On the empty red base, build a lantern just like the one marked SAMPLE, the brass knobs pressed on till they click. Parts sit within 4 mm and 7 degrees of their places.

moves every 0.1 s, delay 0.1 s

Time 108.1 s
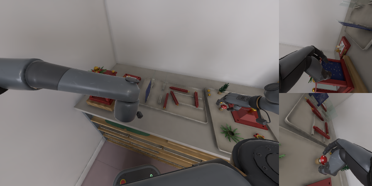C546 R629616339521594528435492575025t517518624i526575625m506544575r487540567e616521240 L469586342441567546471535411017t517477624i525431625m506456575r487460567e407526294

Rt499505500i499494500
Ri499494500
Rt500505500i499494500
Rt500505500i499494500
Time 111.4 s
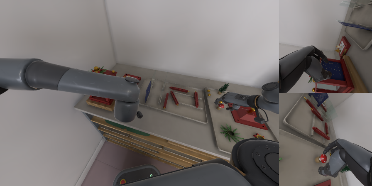C546 R627615340521594528435492575029t517515623i526577625m506544574r487540566e616521241 L469586342441567546471535411017t517477624i525431625m506456575r487460567e407526294

R499498501
hold
hold
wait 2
R498500500500499501500t500502500i500499500
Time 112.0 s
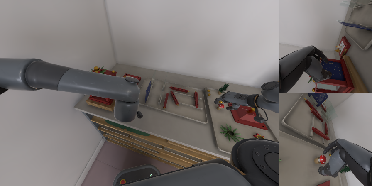C546 R627615341521594528435492575029t517515623i526577625m506544574r487540566e615520241 L469586342441567546471535411017t517477624i525431625m506456575r487460567e407526294

R497500500t501506500i500495500m500500499r500500499
Rt500505500m500500501r500500501
R499500499t500504500i500496500
Rt500503500i500496500m500500501r500500501
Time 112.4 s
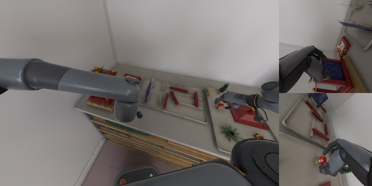C546 R626615341520594528434492575022t517520623i526573625m506544574r487540566e616521241 L469586342441567546471535411017t517477624i525431625m506456575r487460567e407526294

Rt500503500i500496500
Ri500496500
Rt500503500i500496500
Rt500503500i500496500
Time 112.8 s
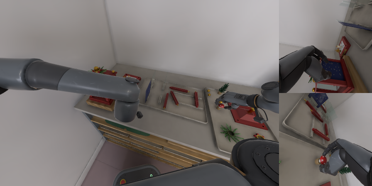C546 R626615341520594528434492575017t517522623i526569625m506544575r487540567e616520241 L469586342441567546471535411017t517477624i525431625m506456575r487460567e407526294

Rt500503500i500496500
Rt500502500i500498500r500500499
Rt501505499i500495498m500500497r500500497
hold
Rt501508499i500493499m500500497r500500497
